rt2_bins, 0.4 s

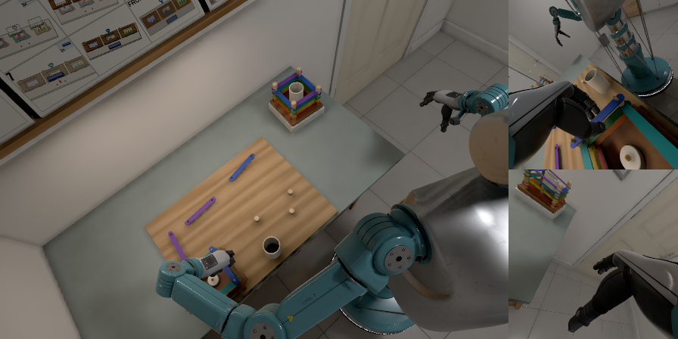R 414 -227 168, 0 0 -100, 100 0 0, 96, tips 15 -12 123, 21 106 124, 4 106 125. L 189 609 113, 3 -2 -100, -30 95 -3, 17, tips 16 -30 124, 21 -63 125, 4 -62 126. Base. Camera -4 452 1070, 45 -4 -89, -31 -94 -12

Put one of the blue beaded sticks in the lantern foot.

0 128 128 128 128 128 128 0 128 128 128 128 128 128 128 128 128 164 111 141 126 128 172 176 128 133 128 128 123 128 128 122 128 128 128 128
